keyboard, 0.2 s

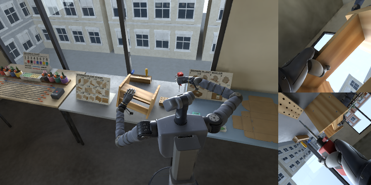R 275 1064 1354, -24 10 96, -92 29 -26, 0, tips 24 34 125, 21 47 113, 5 33 94, -8 31 94, -26 43 104. L -138 1142 1277, 38 -6 92, -41 88 23, 10, tips 20 -33 123, 21 -60 126, 4 -57 125, -12 -54 120, -27 -54 108. Base. Camera 2225, -5 67 74, 100 8 0

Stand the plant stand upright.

L> a9 f2 w7 k1 l2 x10 thumb 2 1 2 index 0 3 -3 middle 0 4 -4
